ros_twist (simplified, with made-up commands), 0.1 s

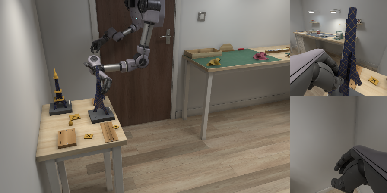R 348 -333 192, 37 53 -76, 82 -58 0, 19, tips 15 30 124, 22 63 126, 5 64 126, -11 40 66, -27 38 59. L 419 450 149, 33 57 -75, 75 -64 -15, 0, tips 15 -41 124, 21 -53 126, 5 -52 125, -12 -43 56, -28 -40 51. Base. Camera 574 1744 700, -28 -87 -41, -95 31 -1

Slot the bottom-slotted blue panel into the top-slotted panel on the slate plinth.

right_twist: {linear: {x: 0.000, y: 0.000, z: 0.000}, angular: {x: 0.00, y: 0.00, z: 0.00}}
right_gripper: {position: 0.019}
right_thumb: {thumb_x: 0.000, thumb_y: 0.000, thumb_z: 0.000}
right_index: {index_x: 0.000, index_y: 0.000, index_z: 0.000}
right_middle: {middle_x: 0.000, middle_y: 0.000, middle_z: 0.000}
right_ring: {ring_x: 0.000, ring_y: 0.000, ring_z: 0.000}
right_little: {little_x: 0.000, little_y: 0.000, little_z: 0.000}
left_twist: {linear: {x: 0.003, y: 0.004, z: -0.023}, angular: {x: 0.00, y: 0.00, z: 0.00}}
left_gripper: {position: 0.000}
left_thumb: {thumb_x: 0.000, thumb_y: 0.000, thumb_z: 0.000}
left_index: {index_x: 0.000, index_y: 0.000, index_z: 0.000}
left_middle: {middle_x: 0.000, middle_y: 0.000, middle_z: 0.000}
left_ring: {ring_x: 0.000, ring_y: 0.000, ring_z: 0.000}
left_little: {little_x: 0.000, little_y: 0.000, little_z: 0.000}
cmd_vel: {linear: {x: 0.000, y: 0.000}, angular: {z: 0.00}}
